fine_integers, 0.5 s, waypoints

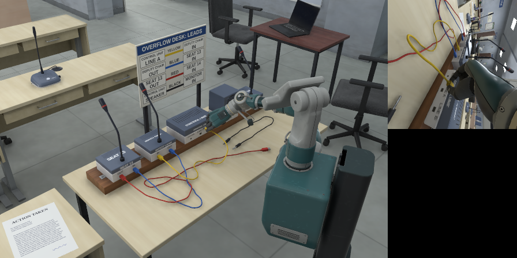R 531 -558 116, 57 -25 -78, 39 92 -1, 2, tips 14 36 123, 16 60 124, 7 45 63, -10 43 56, -22 42 51. Base. Camera -28 891 1128, 34 -77 -55, -91 -41 0
53123,-55811,11625,4867,24279,-1802,191,1433,3563,12305,1591,6045,12437,658,4463,6304,-1017,4296,5596,-2188,4177,5106,0,0,0

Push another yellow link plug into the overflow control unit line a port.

54514,-56586,6677,5738,24189,-1034,0,1833,5563,11505,1928,3907,11547,654,4472,6386,-1046,4282,5585,-2151,4171,5166,-2,0,1
